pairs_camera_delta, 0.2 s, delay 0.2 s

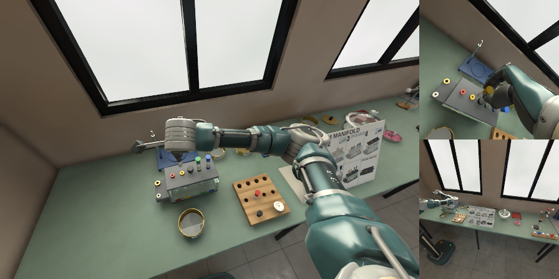R -112 62 568, 0 71 71, -29 -68 67, 7, tips 15 35 124, 24 58 125, 5 57 125, -10 43 56, -22 42 51. Base. Head -12 46. Camera 702, 0 -69 -72

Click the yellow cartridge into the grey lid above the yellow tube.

position x=+0 y=+12 z=+13 rotation rx=-0.1 ry=+0.0 rz=+0.0 grip=-7 thumb thumb_x=+1 thumb_y=+20 thumb_z=-8 index index_x=-2 index_y=-12 index_z=-4 middle middle_x=+0 middle_y=-9 middle_z=-4 ring ring_x=+0 ring_y=+0 ring_z=+0 little little_x=+0 little_y=+0 little_z=+0 | base forward=+0 left=+0 turn_left=+0.0
